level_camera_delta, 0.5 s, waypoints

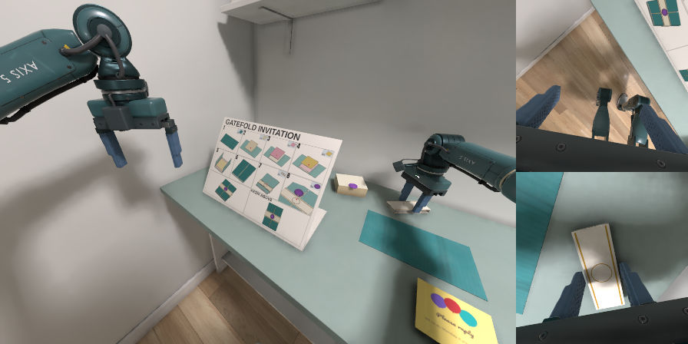R 515 383 452, -1 100 1, -2 -1 100, 49. L -230 161 325, 0 100 0, 100 0 0, 110. Base. Camera 408, 0 50 87, 100 0 0

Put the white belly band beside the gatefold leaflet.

R496480496500501500486 B500500500
